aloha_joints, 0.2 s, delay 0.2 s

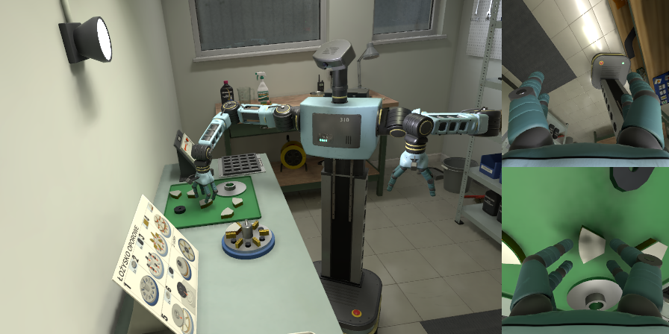R joints 69 100 -87 104 -95 74 -65, 337 -533 50, -3 -7 -100, -33 -94 8, 50, tips 19 -24 131, 19 42 131, -19 42 131, -19 -28 131. L joints 139 86 -124 135 -77 98 -41, 330 300 208, 0 0 -100, 0 -100 0, 112, tips 19 66 131, 19 -66 131, -19 -66 131, -19 66 131. Torso joints 727. Base. Camera 1500 289 783, -82 -41 -40, -41 91 -8
[2.427, 1.497, -2.164, 2.351, -1.345, 1.717, -0.719, 1.00, 0.019, 0.066, 0.131, 0.019, -0.066, 0.131, -0.019, -0.066, 0.131, -0.019, 0.066, 0.131, 1.212, 1.747, -1.522, 1.822, -1.659, 1.296, -1.133, 0.45, 0.019, -0.024, 0.131, 0.019, 0.042, 0.131, -0.019, 0.042, 0.131, -0.019, -0.028, 0.131, 0.727, 0.000, 0.000, 0.000]

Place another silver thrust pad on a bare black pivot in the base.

[2.427, 1.496, -2.164, 2.350, -1.345, 1.716, -0.719, 1.00, 0.019, 0.066, 0.131, 0.019, -0.066, 0.131, -0.019, -0.066, 0.131, -0.019, 0.066, 0.131, 1.205, 1.742, -1.531, 1.815, -1.662, 1.279, -1.134, 0.47, 0.019, -0.024, 0.131, 0.019, 0.044, 0.131, -0.019, 0.044, 0.131, -0.019, -0.024, 0.131, 0.727, 0.000, 0.000, 0.000]
